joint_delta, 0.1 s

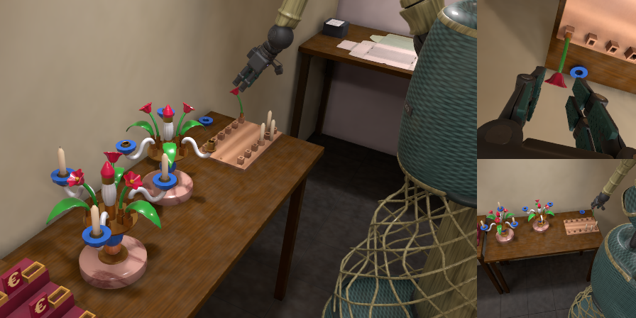R joints 147 18 -10 129 37 22 149, 648 -426 164, 46 -24 -85, 47 88 0, 41. Torso joints 664. Base. Camera 726 1263 885, -4 -85 -53, -100 0 8

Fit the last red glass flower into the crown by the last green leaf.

R482515509486501511491500 T499 B500500500
